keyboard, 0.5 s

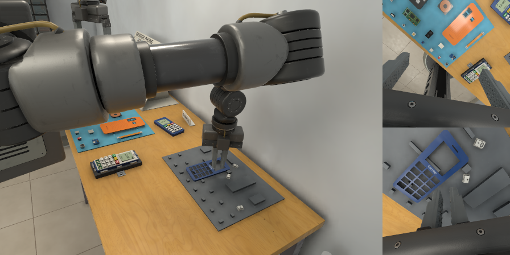R 106 476 608, -1 100 0, 100 1 -2, 13. L -312 212 878, 0 100 0, 89 0 -45, 110. Base. Camera 1384, 3 51 86, 100 -5 0

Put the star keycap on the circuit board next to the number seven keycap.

R> d29 f19 e14 x1
